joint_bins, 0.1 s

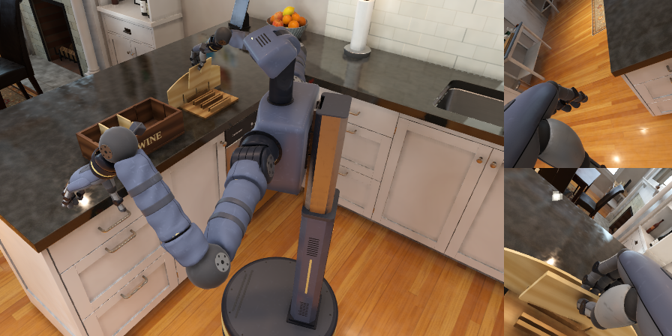R joints 106 87 -93 103 63 -64 42, 541 -519 1105, 19 -7 -98, 92 -35 20, 2, tips 16 42 123, 22 58 123, 4 61 126, -12 65 122, -28 67 109. L joints -15 83 65 110 91 -104 14, 368 487 1218, 0 0 -100, -100 0 0, 96, tips 15 12 123, 21 -106 124, 4 -106 125, -13 -107 122, -28 -104 102. Torso joints 697. Base. Camera -163 1043 1860, 22 -76 -62, -96 -28 1

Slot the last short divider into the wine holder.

143 124 123 126 138 125 117 0 129 131 126 128 128 128 128 127 128 128 128 128 128 128 128 129 130 128 126 129 127 128 255 128 128 128 128 128 128 128 128 128 128 128 128 128 128 128 125 128 128 128
